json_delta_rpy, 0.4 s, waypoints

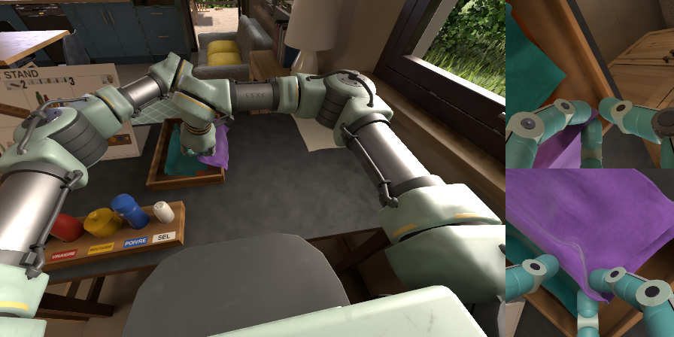R 541 77 94, 41 19 -89, -91 9 -40, 20, tips 0 -37 147, 8 3 146, -8 3 146. L 765 77 91, 57 -7 -82, 82 4 57, 7, tips 0 17 147, 8 -3 146, -8 -3 146. Base. Head -10 48. Camera 105 -13 478, 65 -12 -75, -17 -98 0

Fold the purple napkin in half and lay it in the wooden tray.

{"right": {"position": {"x": 0.4, "y": 35.3, "z": -17.1}, "rotation": {"roll": 2.6, "pitch": -1.1, "yaw": -0.3}, "grip": 0.04, "thumb": {"thumb_x": 0.0, "thumb_y": -0.2, "thumb_z": 0.0}, "index": {"index_x": -3.6, "index_y": -0.2, "index_z": -1.3}, "middle": {"middle_x": 4.5, "middle_y": -0.8, "middle_z": -1.7}}, "left": {"position": {"x": 0.5, "y": 35.6, "z": -17.7}, "rotation": {"roll": 0.7, "pitch": 0.1, "yaw": 0.0}, "grip": 0.00, "thumb": {"thumb_x": 0.0, "thumb_y": -0.3, "thumb_z": -0.8}, "index": {"index_x": -3.3, "index_y": 0.7, "index_z": -1.6}, "middle": {"middle_x": 3.8, "middle_y": 0.4, "middle_z": -1.5}}, "base": {"forward": -0.4, "left": 0.1, "turn_left": 0.0}, "head": {"pan": -0.1, "tilt": 0.0}}
